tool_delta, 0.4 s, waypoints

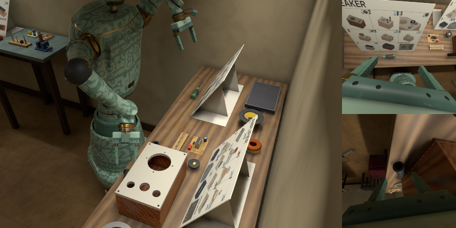R -180 898 822, 1 75 -67, 100 0 2, 66. L 89 632 1377, 34 90 -26, -61 0 -80, 110. Base. Camera 963, 0 62 78, 100 0 0

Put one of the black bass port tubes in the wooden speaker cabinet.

R512503525500500500485 L500500500
